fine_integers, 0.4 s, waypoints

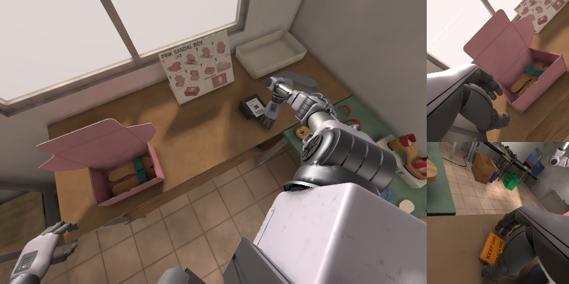R 162 -618 836, -1 6 -100, -23 97 6, 71, tips 15 4 124, 25 91 126, 5 90 126, -15 92 122, -36 83 109. L 509 298 1100, 15 -4 -99, -75 65 -14, 36, tips 15 -21 124, 23 -73 125, 5 -73 125, -13 -73 122, -34 -73 110. Base. Camera 191 -46 1676, 20 -30 -93, -83 -56 0
16245,-61783,83639,3559,-31194,-914,7115,1516,433,12428,2454,9126,12582,500,8971,12556,-1477,9154,12198,-3560,8297,10945,50947,29753,110025,-12671,27438,-1475,3632,1537,-2132,12408,2281,-7274,12505,500,-7254,12502,-1309,-7290,12174,-3359,-7342,10957,0,0,0

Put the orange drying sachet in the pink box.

16213,-61859,83387,3585,-31168,-790,4753,1489,1118,12426,2436,8640,12580,500,8155,12557,-1454,8498,12196,-3402,7517,10931,50927,29716,110010,-12674,27448,-1492,3608,1504,-2215,12436,2305,-7198,12503,500,-7218,12534,-1341,-7243,12176,-3321,-7335,10956,-1,-2,-1
